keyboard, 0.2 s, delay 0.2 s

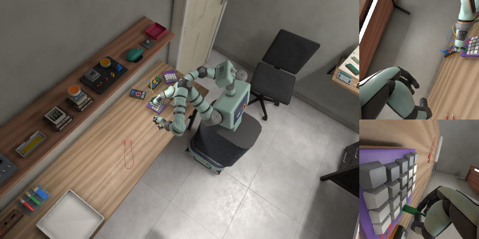R -63 1481 918, -70 61 37, -50 -5 -87, 0, tips 12 31 90, 16 45 92, 5 36 62. L -3 1292 624, -45 89 1, 62 33 -71, 14, tips 14 -21 90, 14 -58 91, 5 -36 62. Base. Camera 1533, 10 88 46, 99 -12 0

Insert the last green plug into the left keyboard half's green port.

R> r4 z6 thumb -1 -6 1 index -1 10 1 L> x1
